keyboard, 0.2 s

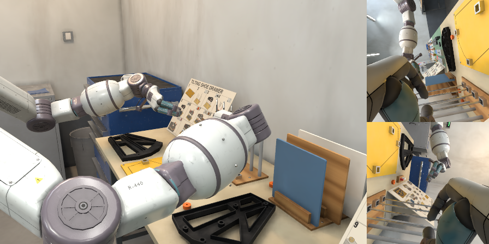R 170 328 971, 51 40 76, -78 -15 60, 5, tips 24 40 133, 26 76 135, 8 55 93. L -13 351 1246, 91 39 -13, 8 13 99, 5, tips 24 -40 134, 27 -76 135, 9 -54 93. Base. Camera 547, 0 30 96, 100 1 0

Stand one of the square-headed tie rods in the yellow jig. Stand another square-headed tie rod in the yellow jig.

R> d2 f30 w3 q6 l5 L> d38 f19 s13 i3 e6 l3
